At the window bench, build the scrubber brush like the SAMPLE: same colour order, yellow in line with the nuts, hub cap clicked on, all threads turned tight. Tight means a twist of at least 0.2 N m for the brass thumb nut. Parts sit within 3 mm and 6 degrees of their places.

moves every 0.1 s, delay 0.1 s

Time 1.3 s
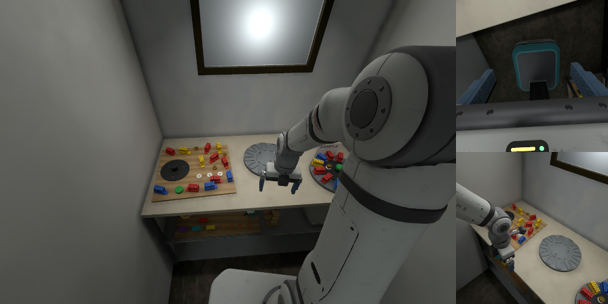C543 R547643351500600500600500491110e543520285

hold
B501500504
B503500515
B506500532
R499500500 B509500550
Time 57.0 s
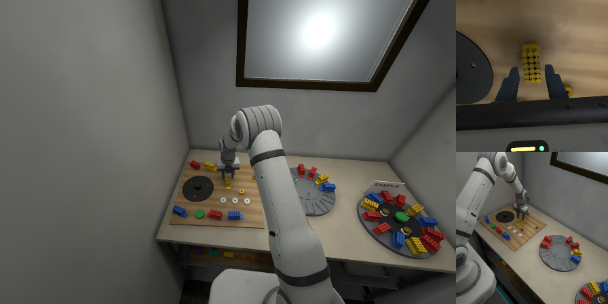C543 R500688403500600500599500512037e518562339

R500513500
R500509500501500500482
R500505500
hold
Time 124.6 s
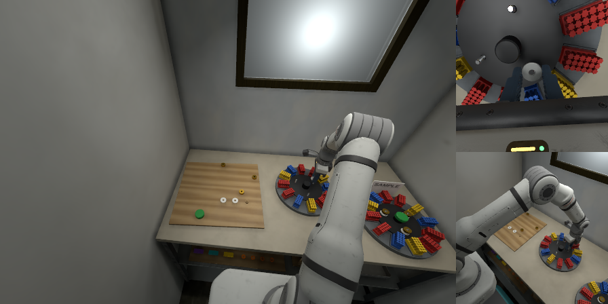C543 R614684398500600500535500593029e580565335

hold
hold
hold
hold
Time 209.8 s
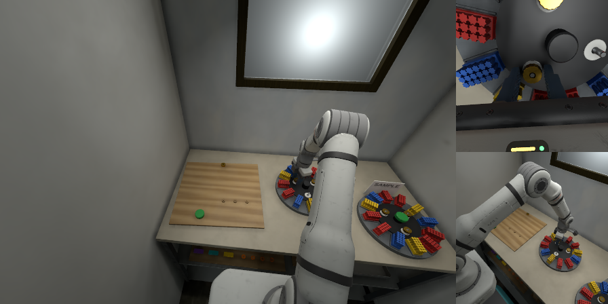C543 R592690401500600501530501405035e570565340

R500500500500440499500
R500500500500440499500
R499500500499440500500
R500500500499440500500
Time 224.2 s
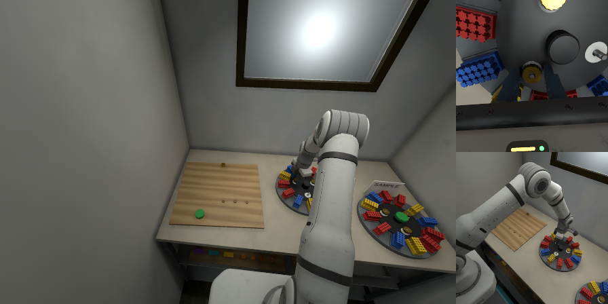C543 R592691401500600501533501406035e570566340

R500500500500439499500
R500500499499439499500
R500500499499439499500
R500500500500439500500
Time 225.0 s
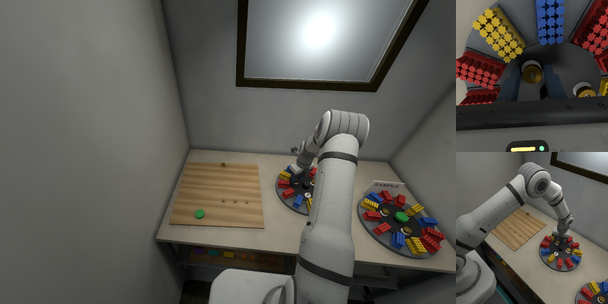C543 R592691401500600501588500548035e570566340

hold
hold
hold
R500500500500500500492
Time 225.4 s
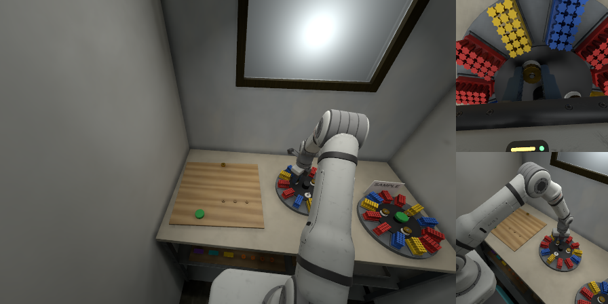C543 R592691401501600501579499562025e570565340

hold
hold
R500500500500525500500
R500500500500549501500
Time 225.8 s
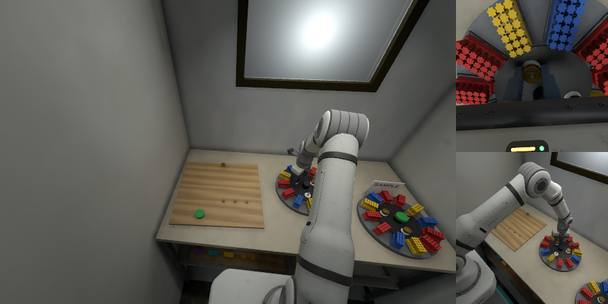C543 R592691401501600501581499559025e570565340

R500500500500559501500
R500500500500559501500
R500500500501560501500
R500500500501560501500
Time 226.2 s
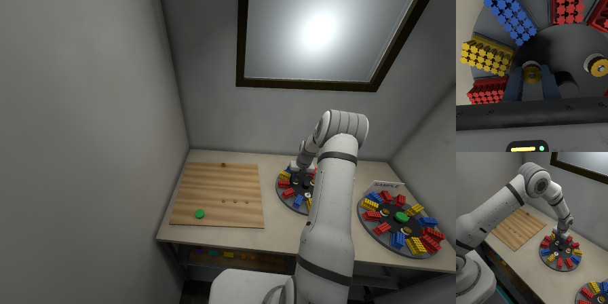C543 R592691401501600500597499478025e570566340

R500500500501560501500
R500500500500560501500
R499500500501560501500
R499500500501560501500
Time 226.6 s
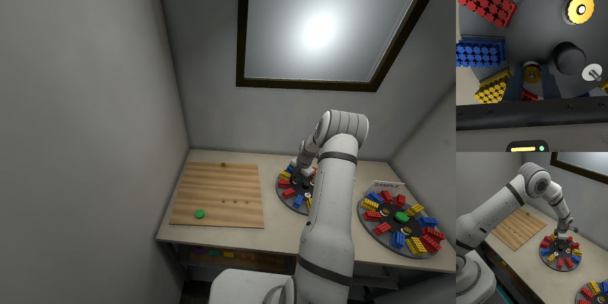C543 R592691401501600500544500410025e570566340

R499500500501560501500
R499500500501560501500
R499500500501560501500
R499500500501558501500
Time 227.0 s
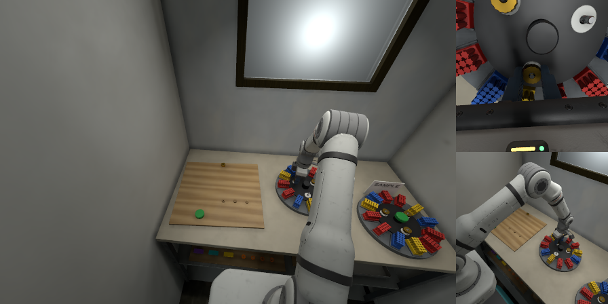C543 R592691401500600500459500409025e570566340

R499500500501547500500
R500500500500533500500
R500500500500518500500
hold
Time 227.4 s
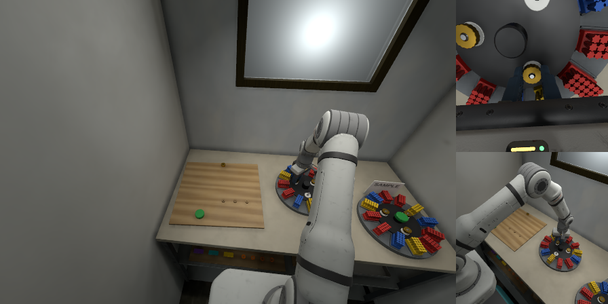C543 R592691401500600500415501448025e570566340

hold
hold
R500500500500513500500
R500500500501523500500
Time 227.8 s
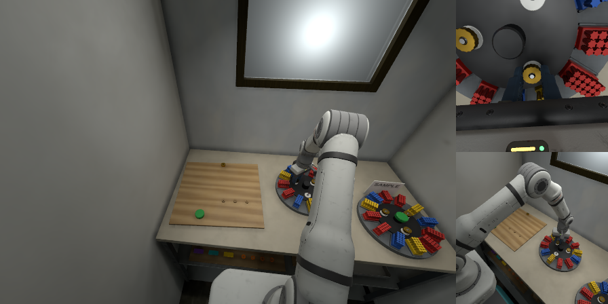C543 R592691401500600500413501451025e570566340

R500500500501518500500
hold
hold
R500500500500501500513
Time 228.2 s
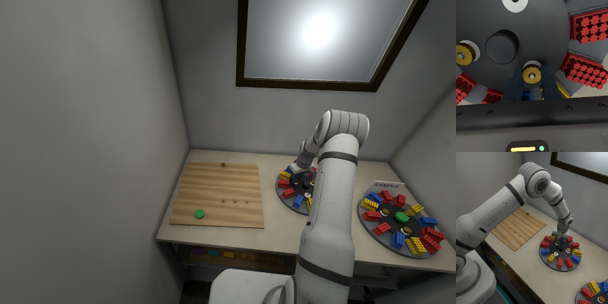C543 R592691401500600501405501469025e570566340

hold
hold
hold
R500498500
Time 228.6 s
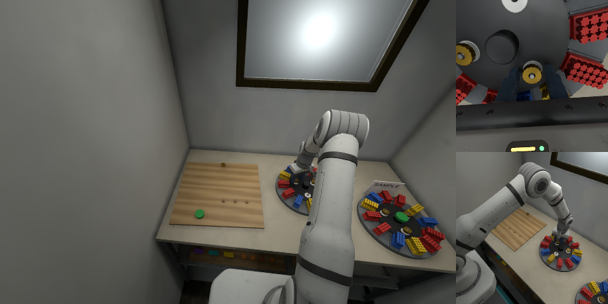C543 R592691401500600501405501470038e570566340

R500491500
R499483500
R495481501500498500500
R489483503500494500500
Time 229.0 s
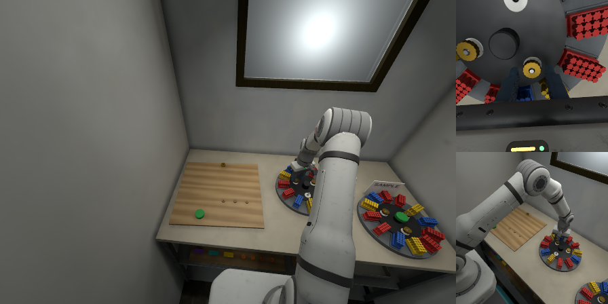C543 R592687401500600501405501469038e570563339

R477487508500487500500
R466490512499479500500
R459493515499472500500
R457495515500467501500
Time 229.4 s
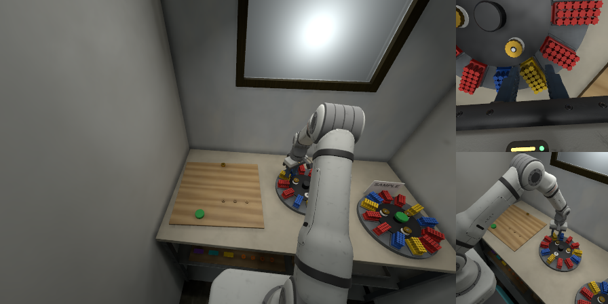C543 R581681405500600501415501448038e564560338

R459497513500465501500
R462497513500465500500
R464498513500465500500
R465499512500465500500
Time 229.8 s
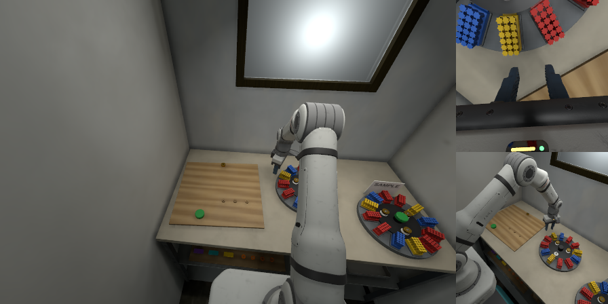C543 R564680411500600500451500413038e554561341

R467499511500465501500
R468500511500464501500
R468500511500464500500
R468500511500465500500
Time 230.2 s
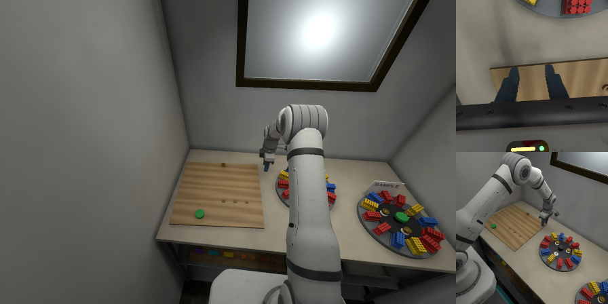C543 R550680416499600500502500400038e547563343

R468500511500465500500
R469501511500465500500
R469501511500465500500
R468500511500465500500
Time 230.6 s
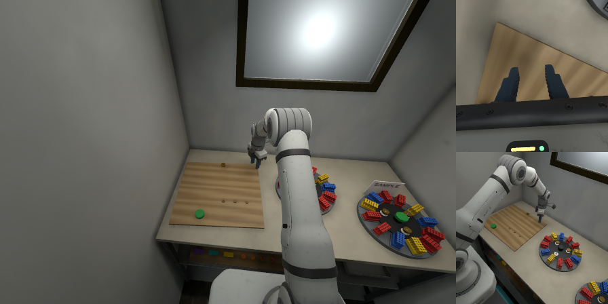C543 R536680421500600500552500414038e539566345

R467501511500464500500
R466502512500464501500
R465503512500465501500
R464503513500465500500
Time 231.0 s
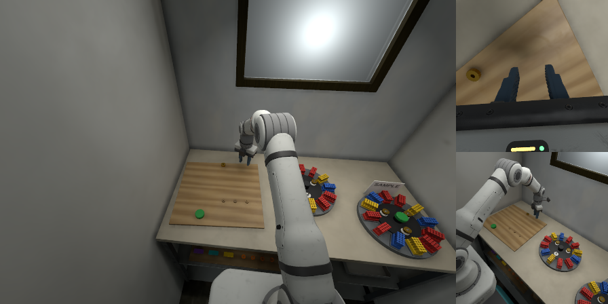C543 R522681426500600499588500452038e531571348

R461503513500465500500
R459504514501465500500
R458507515501468500500
R460509514500473500500
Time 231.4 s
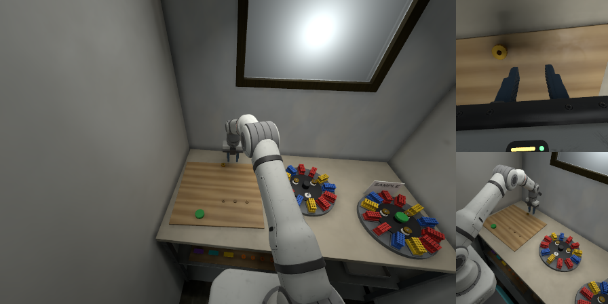C543 R505683431500600500600500502038e523580350

R469511510500481500500
R481511506500489501500
R492506503
R498502501500499500500
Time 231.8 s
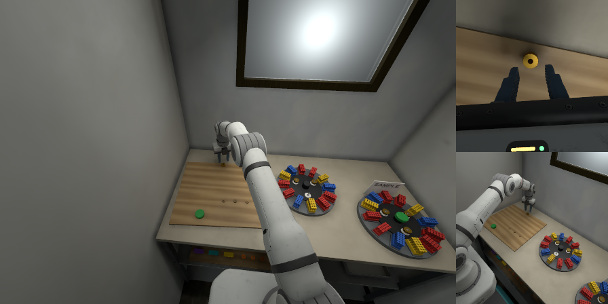C543 R493687435500600499597500526038e516592353

hold
hold
R500508500
R500516501
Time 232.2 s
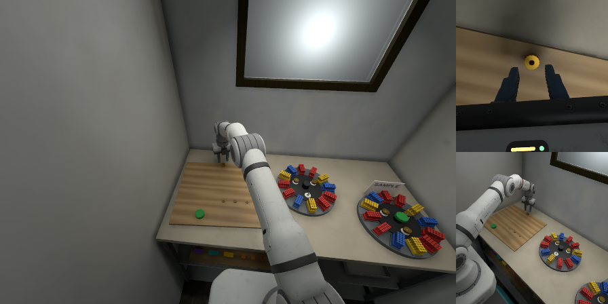C543 R493687435500600500596500527038e515593353

R500520500
R500517500
R500513499
R500508500
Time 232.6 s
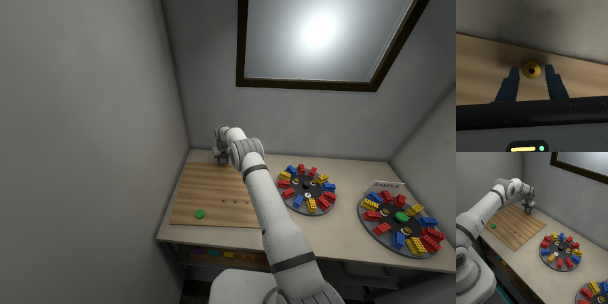C543 R493695436500600499596500526038e515598354

hold
R500501500501500500483
R500501500
hold
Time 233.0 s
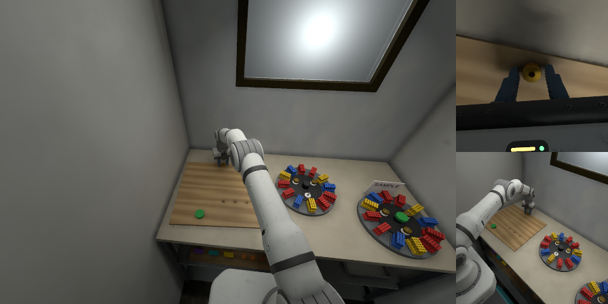C543 R493697436500600500596500526033e515599354

hold
hold
hold
R500500499500500500491
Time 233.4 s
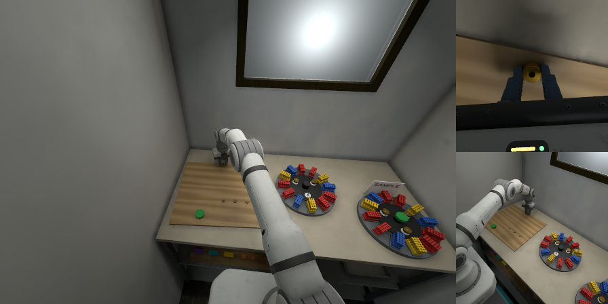C543 R493697436500600500596500526026e515599354

hold
hold
hold
R500493500
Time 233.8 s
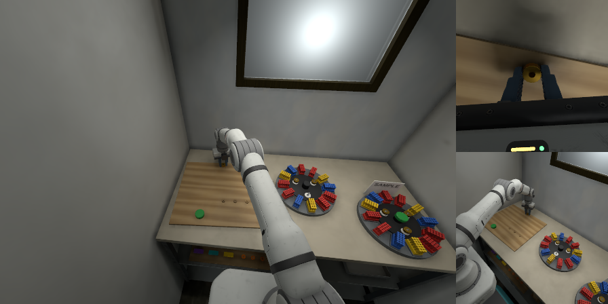C543 R493697436500600500596500526026e515599354

R502485499
R510479495500497500500
R521479489500492500500
R536481482499486500500
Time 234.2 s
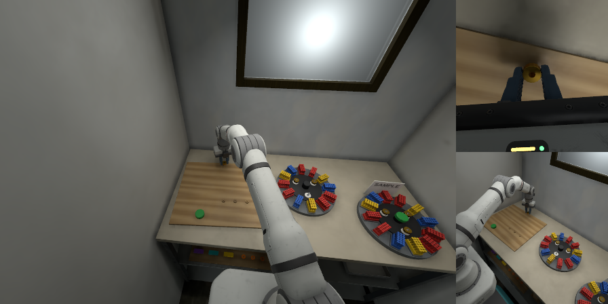C543 R496691434500600500596499530026e516594353

R548483476499480500500
R554486472500474500500
R556488470500469500500
R555491470499466500500
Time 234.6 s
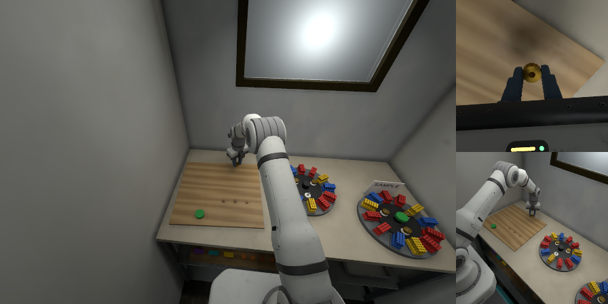C543 R516685424500600501581500559026e526575349

R554492472499465500500
R552494473500465500500
R550495474500465499500
R549496475500464499500
